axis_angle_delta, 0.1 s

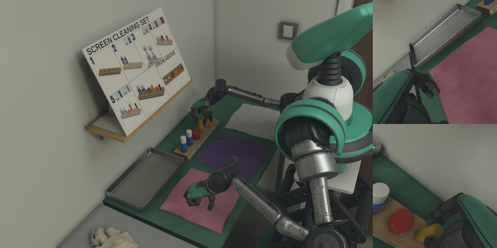R 567 -123 84, -3 -2 -100, 100 -1 -3, 17, tips 15 28 124, 24 59 125, 6 61 126, -10 43 56, -22 42 51. L 327 329 86, -1 -1 -100, -100 0 1, 47, tips 15 -16 124, 24 -77 125, 7 -78 125, -10 -40 66, -22 -39 60. Base. Camera -90 1070 1029, 43 -70 -57, -87 -49 -5

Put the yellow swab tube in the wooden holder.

right position: 0.0 0.0 -0.4; rotation: 0.51 -0.86 -0.07 0.1; gripper: 0.2; thumb: 0.0 1.6 -0.4; index: -0.2 -0.8 -0.3; middle: 0.0 -0.9 -0.4; ring: 0.0 0.0 0.0; little: 0.0 0.0 0.0
left position: 0.0 0.0 0.0; thumb: 0.0 0.0 0.0; index: 0.0 -0.1 0.0; middle: 0.0 0.0 0.0; ring: 0.0 0.0 0.0; little: 0.0 0.0 -0.1
base: 0.0 0.0 0.0
